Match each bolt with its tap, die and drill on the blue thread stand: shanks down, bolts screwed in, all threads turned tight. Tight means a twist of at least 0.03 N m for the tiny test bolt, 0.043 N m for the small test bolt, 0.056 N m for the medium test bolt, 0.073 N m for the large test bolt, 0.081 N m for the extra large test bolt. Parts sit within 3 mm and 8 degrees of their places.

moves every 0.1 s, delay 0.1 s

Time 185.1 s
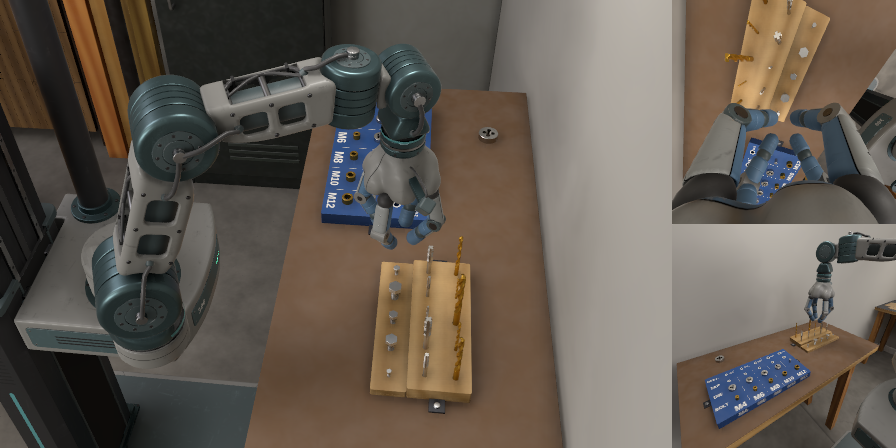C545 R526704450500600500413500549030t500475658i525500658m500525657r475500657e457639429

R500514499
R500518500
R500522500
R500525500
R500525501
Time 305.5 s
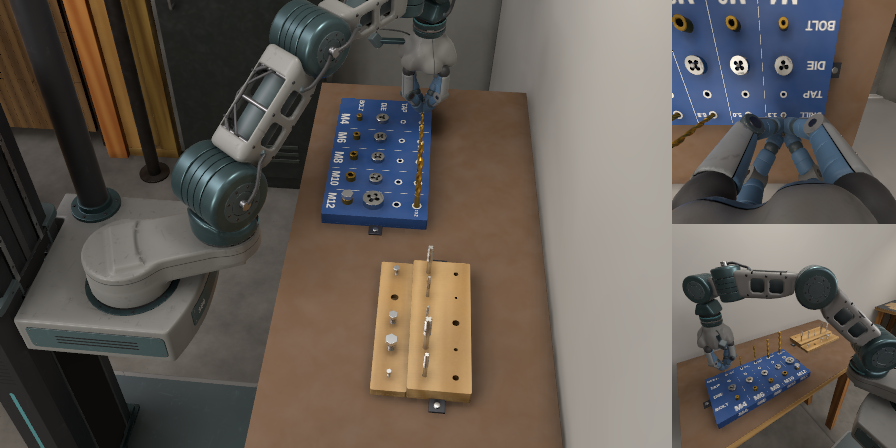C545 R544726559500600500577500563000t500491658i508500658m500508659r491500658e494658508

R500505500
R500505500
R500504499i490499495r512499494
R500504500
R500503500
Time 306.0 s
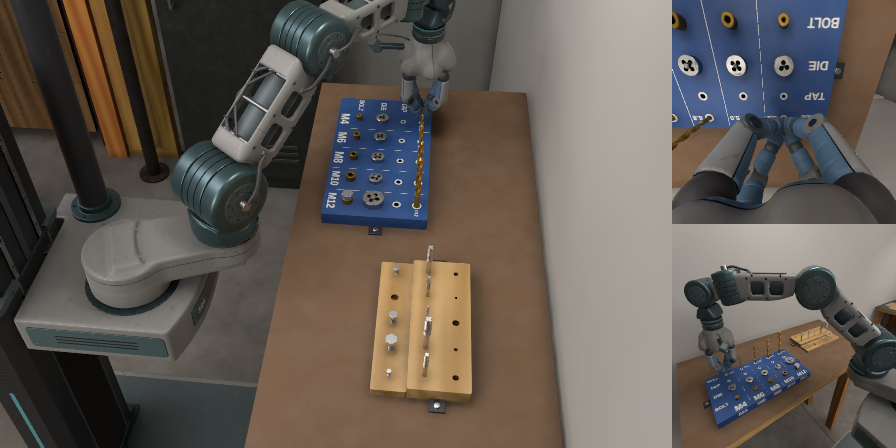C545 R544729559500600500577500563000t500491658i509500658m500508659r491500658e494658508

Ri489499494r511499493
Ri489499494r511499493
Ri489499494r511499494
hold
Rt500505497i495499497m500491495r506499497
Rt500501500i501500500m500501500r501500500
Rt500498500i502500500m500502500r498500500
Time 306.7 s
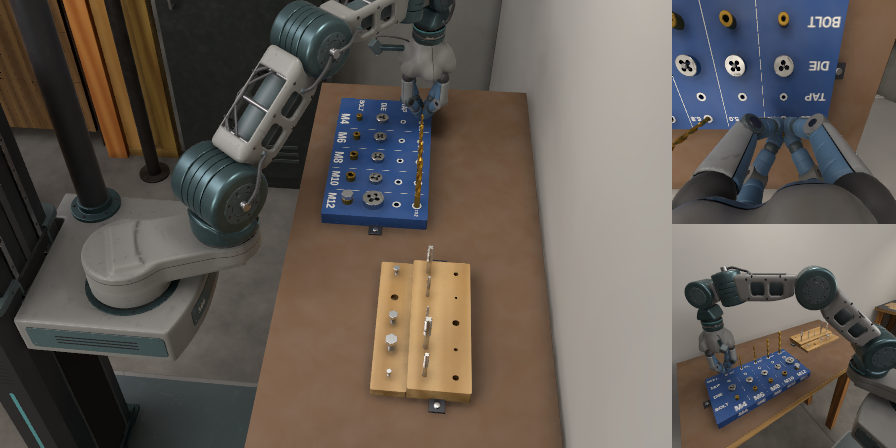C545 R544730559500600500577500563000t500491658i509500658m500508659r491500658e494658508

Rt500496500i504500500m500504500r496500500
Rt500490499i509500499m500510499r491500499
Ri507500499m500508498
Rt500495500m500505499r496500500
Rt500499500m500501499r499500500
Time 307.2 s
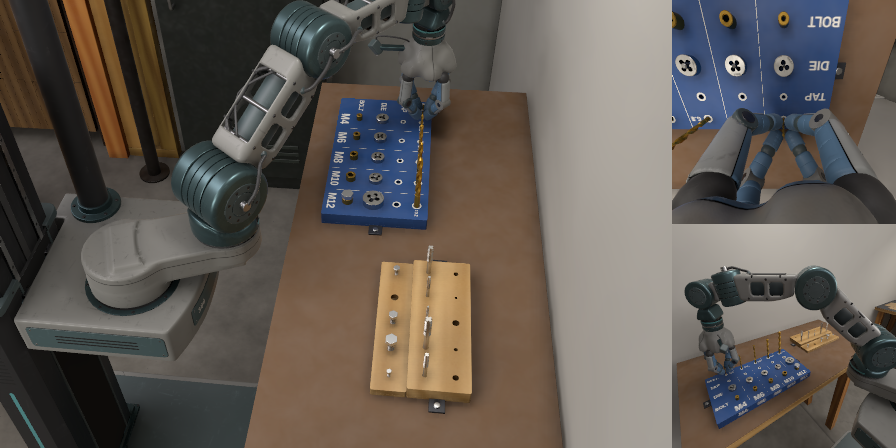C545 R544729559500600500577500563015t500483658i516500658m500517658r483500658e494658508

Rt500501500
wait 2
R500492500
R500482499t500497500i503500500m500503500r497500500
R500472497
R502467493t500498500i502500500
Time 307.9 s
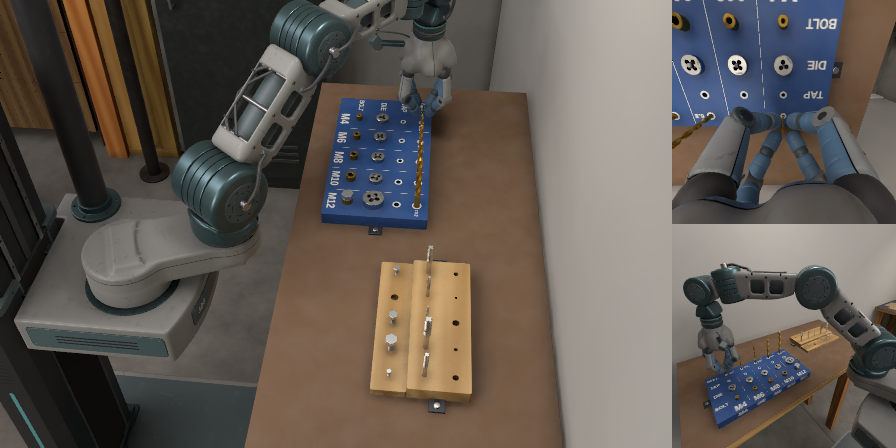C545 R544726559500600500577500563018t500482658i518500657m500518657r482500658e493658508

R505466479
R508468464
R509475452e497482471
R508483447
R505489446
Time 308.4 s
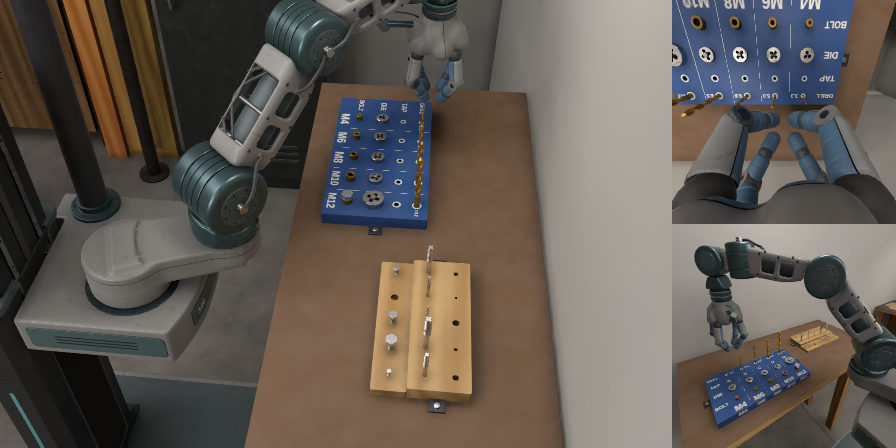C545 R547710545500600501578499563022t500480658i520500657m500521657r479500658e492651499

R505492444
R504495443
R502496445
R500497444499500500500
R499499444
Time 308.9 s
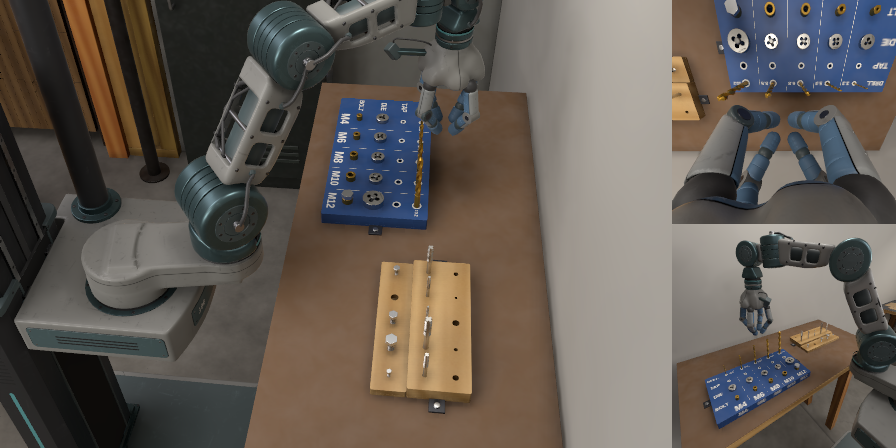C545 R550706516500600501577499563022t500480658i520500657m500521657r479500658e488643479

R498500444
R497500444
R496500444
R495501444
R494502444
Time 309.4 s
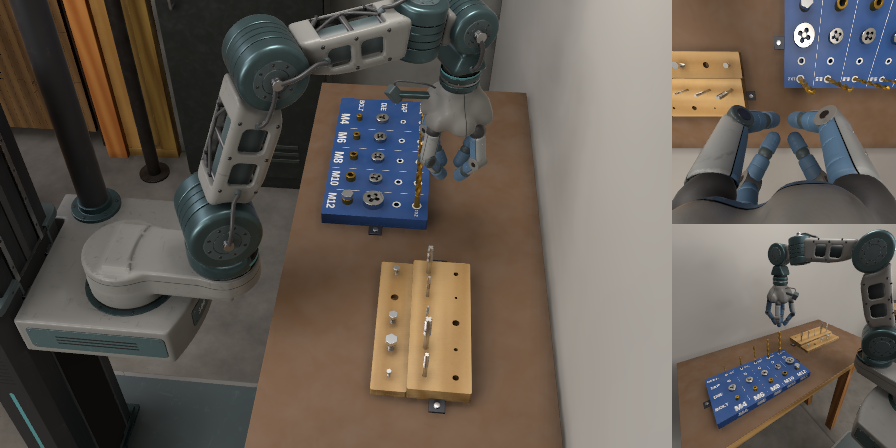C545 R549706486500600500577499563022t500480658i520500657m500521657r479500658e481639462

R493502444
R492502445
R491503445
R489504445
R488505446
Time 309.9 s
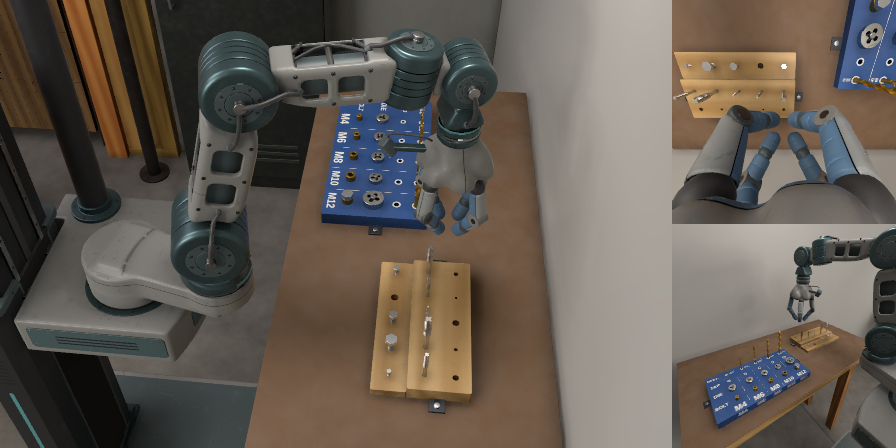C545 R545707457500600500577500563022t500480658i520500657m500521657r479500658e473637448

R487507446
R487509448
R486514453
R487519462
R492523477
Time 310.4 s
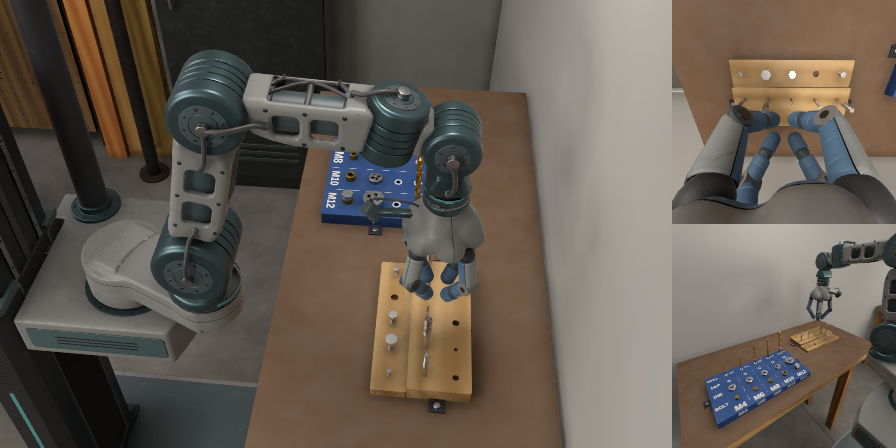C545 R538712429500600500577500563022t500480658i520500657m500521657r479500658e467636437

R497525491
R500523500
R500517501
R500509500
hold
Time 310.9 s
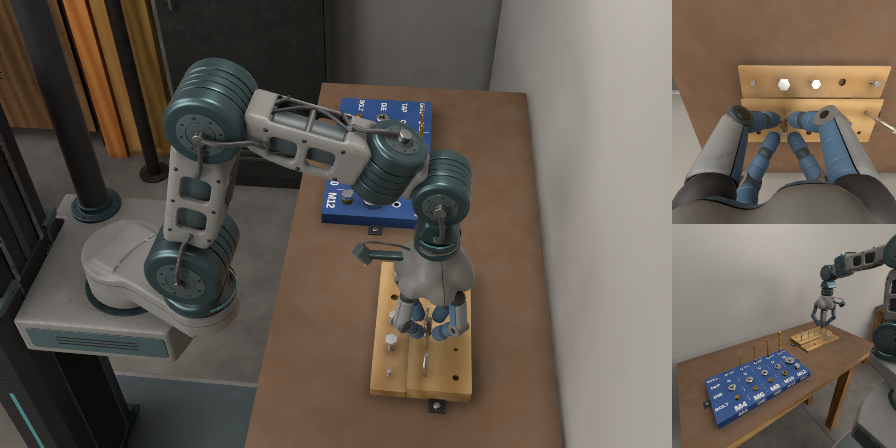C545 R536723423500600500577500563022t500480658i520500657m500521657r479500658e468637434

hold
hold
R500500500
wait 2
Rt500505500i495500500m500495500r506500500
R500501501
Rt500505500i495500500m500495500r506500500
Rt500505500i495500500m500495500r506500500
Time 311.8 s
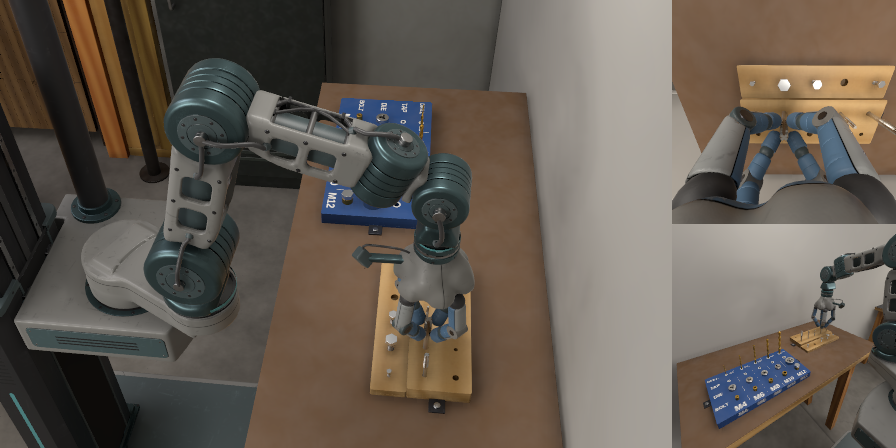C545 R536724423500600500577500563015t500483658i517500657m500518657r483500658e468637434

Rt500505500i495500500m500495500r506500500
Rt500501500i499500500m500495500r501500500
R500498500t500503498i496500498m500496498r505500497
R499493500t500506496i491500495m500492495r510500494
R499485500t500509495i487500493m500488493r514500492
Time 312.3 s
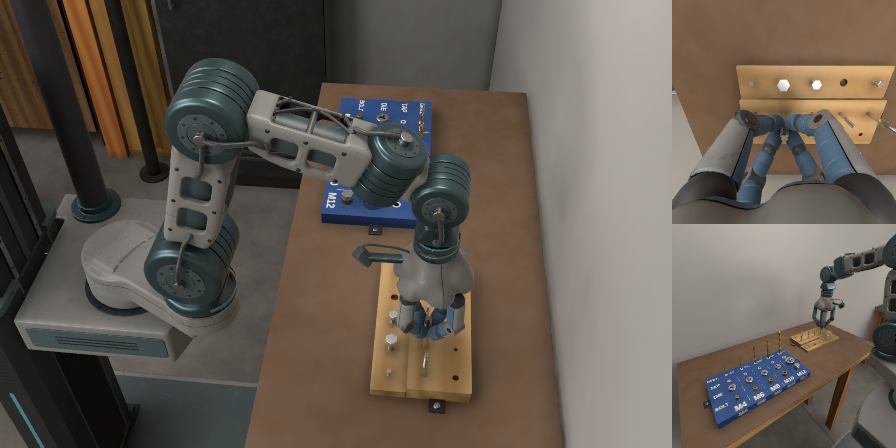C545 R536724423500600500577500563009t500486658i515500658m500514658r486500659e468637434

R499478501i487500493m500488493
R497475504
R489475516
R482477529
R478482539
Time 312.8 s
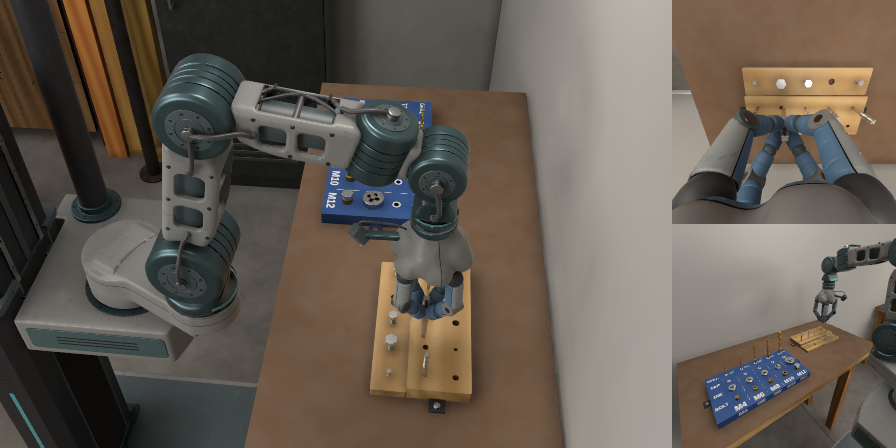C545 R534713426500600500577500563007t500487657i514500657m500513657r488500658e463635436

R479487544
R482491547
R485493550
R488494551
R492495550e499499508
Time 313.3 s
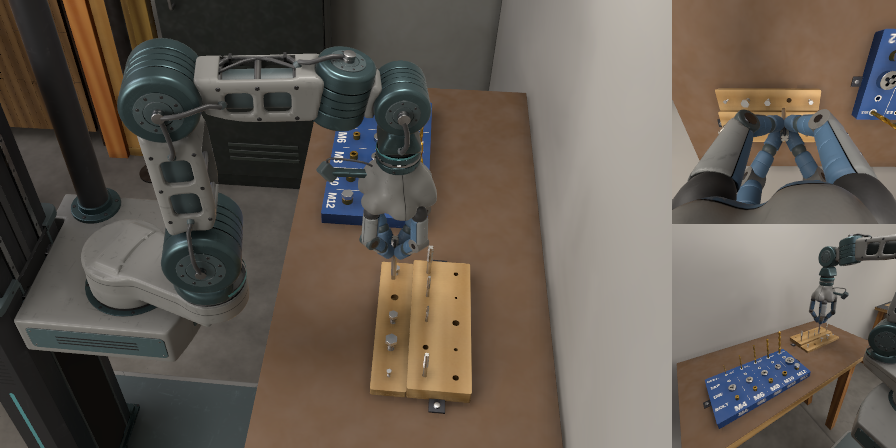C545 R524706449501600499577500563007t500487657i514500657m500513657r488500658e452635443

R495496551
R498497551
R502499552
R506500551
R510503550
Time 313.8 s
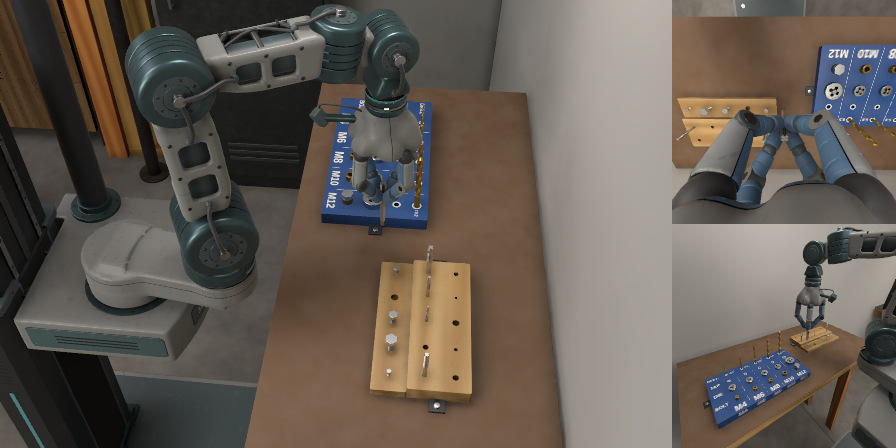C545 R521704476500600499578500563007t500487657i514500657m500513657r488500658e455634450

R513507548
R515513540
R514519530
R509519516
R504514505
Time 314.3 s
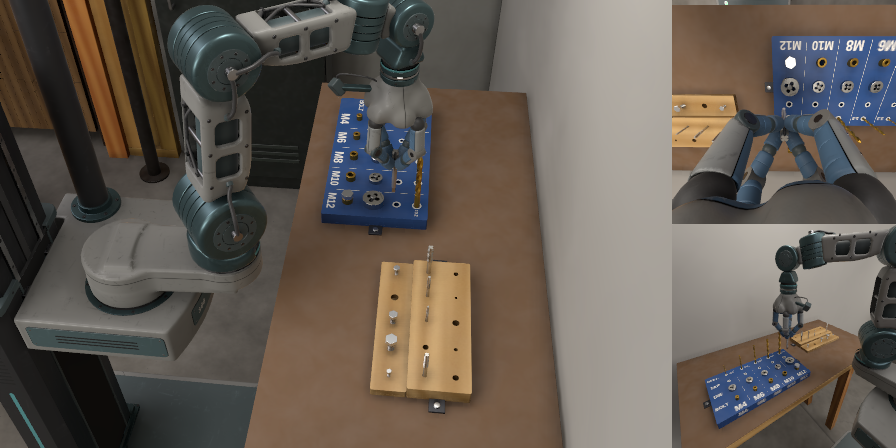C545 R528710499500600499577501563007t500487657i514500657m500513657r488500658e467635463

R500507499
hold
R500500500
hold
hold
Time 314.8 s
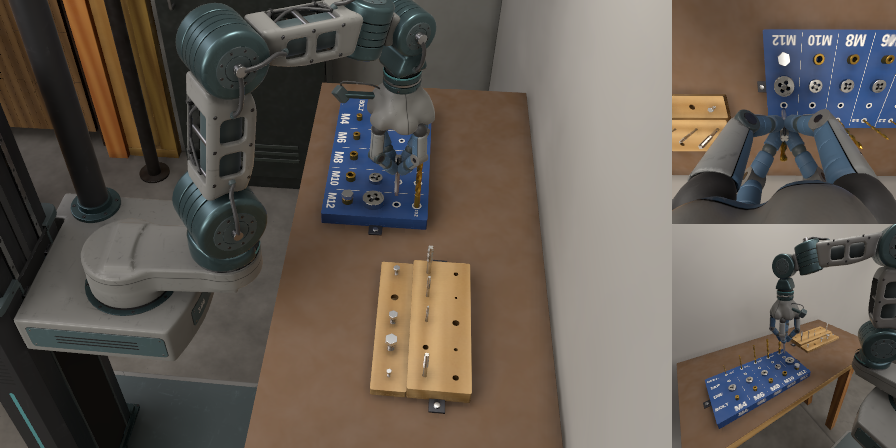C545 R529714500500600500577500563007t500487657i514500657m500513657r488500658e468635464

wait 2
R500501500
R500503500
R500504500
R500505500
R500505500
R500505500
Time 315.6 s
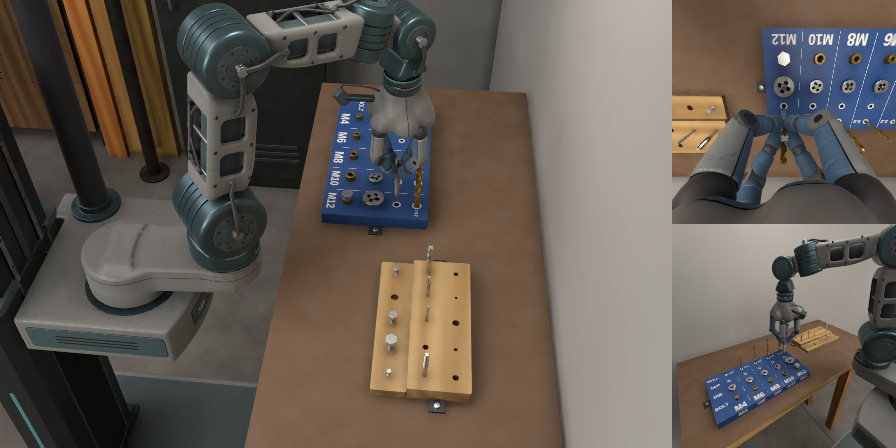C545 R529715500500600500577500563007t500487657i514500657m500513657r488500658e468635464

R500505500
R500506500
R500506500
R500505500
R500505500
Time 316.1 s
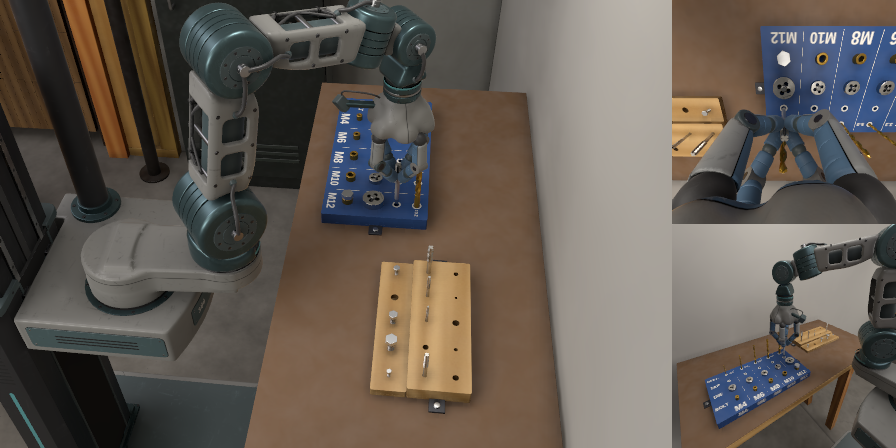C545 R529718501500600500577500563007t500487657i514500657m500513657r488500658e469635464

R500505500
R500506500
R500506500
R500505500
R500505500
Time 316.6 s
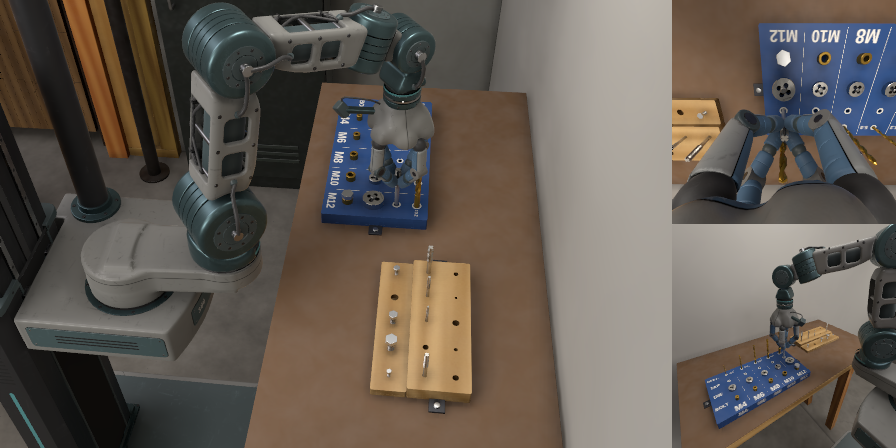C545 R529722501500600500577500563007t500487657i514500657m500513657r488500658e470635465

R500505500
R500504500
R499503499
hold
R500500500
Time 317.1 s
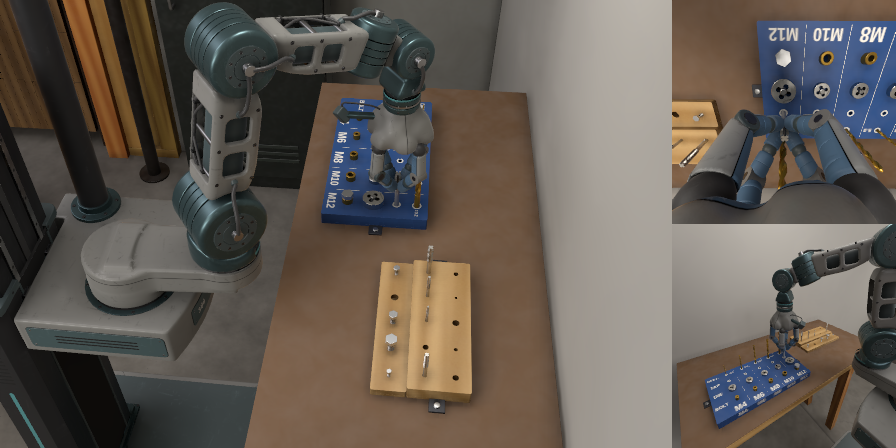C545 R529724500500600500577500563007t500487657i514500657m500513657r488500658e470636465

hold
hold
Rt500503499i493500497m500494497r506500497
Rt500499500i499500500m500499500r499500500
Rt500498500i502500500m500502500r498500500
Rt500496500i504500500m500504500r496500500
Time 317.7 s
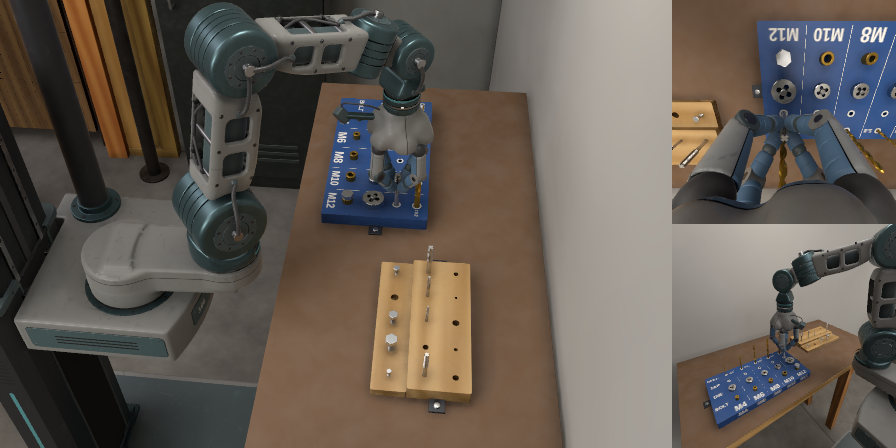C545 R529724501500600500577500563008t500486658i514500658m500514657r487500658e470636465

Rt500494499i506500499m500507499r493500499
Rt500495500m500505500
Ri503500500r496500500
hold
hold
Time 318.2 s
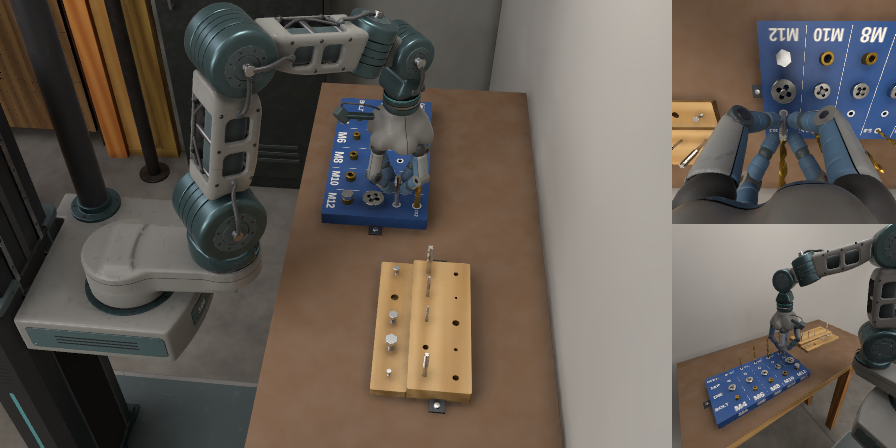C545 R529724501500600500577500563021t500480657i520500657m500520657r480500657e470636465

hold
hold
hold
R500492500
R500483499t500501499i498500499m500499499r502500499
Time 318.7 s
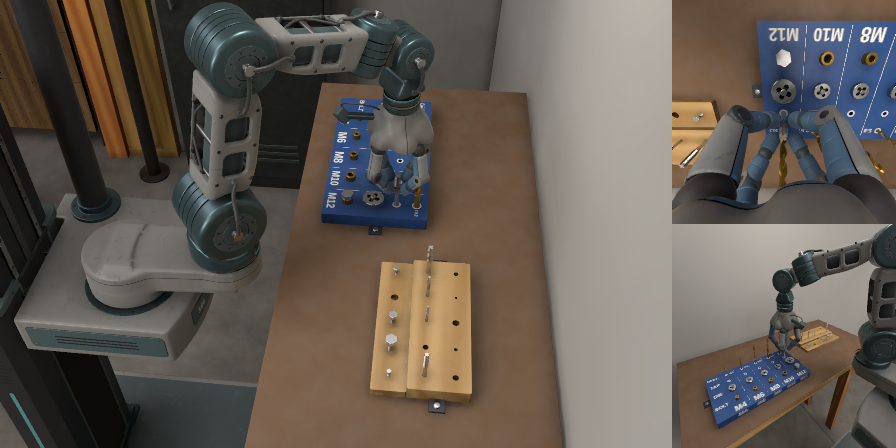C545 R529724501500600500577500563021t500480657i521500658m500520657r479500658e470636465

R497475497t500501500i499500500m500499500r502500500
R494471492r501500500
R488470478
R484473463
R489478453
